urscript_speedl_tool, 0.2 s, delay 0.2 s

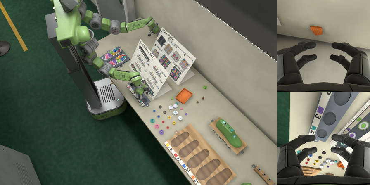R -81 1525 793, 18 98 -10, 47 0 88, 37, tips 18 -26 131, 18 26 131, -18 26 131, -18 -26 130. L 60 1534 1472, 29 90 32, -74 -1 68, 36, tips 18 26 131, 18 -26 131, -18 -26 131, -18 26 131. Base. Camera 1593, -7 88 48, 100 8 0

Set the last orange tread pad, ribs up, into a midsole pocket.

speedl(in_tool([0.000, 0.000, 0.000, 0.00, 0.00, 0.00]), a=5) # right
rq_move(180) # right
set_thumb([0.000, 0.000, 0.000]) # right
set_index([0.000, 0.000, 0.000]) # right
set_middle([0.000, 0.000, 0.000]) # right
set_ring([0.000, 0.000, 0.000]) # right
speedl(in_tool([0.015, -0.001, 0.023, 0.00, 0.00, 0.00]), a=5) # left
rq_move(182) # left
set_thumb([0.000, 0.000, 0.000]) # left
set_index([0.000, 0.000, 0.000]) # left
set_middle([0.000, 0.000, 0.000]) # left
set_ring([0.000, 0.000, 0.000]) # left
set_base([0.000, 0.000, 0.00])
